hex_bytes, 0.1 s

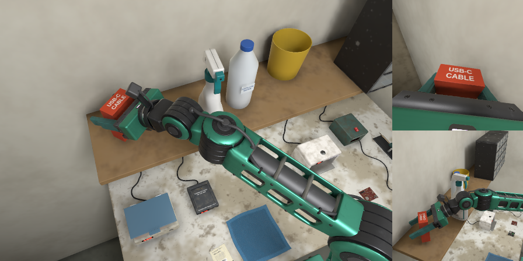R -253 540 432, -79 42 44, 49 0 87, 80. Camera 1917, -2 83 55, 100 2 0

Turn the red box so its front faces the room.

7FE8187F57017FF85A61E
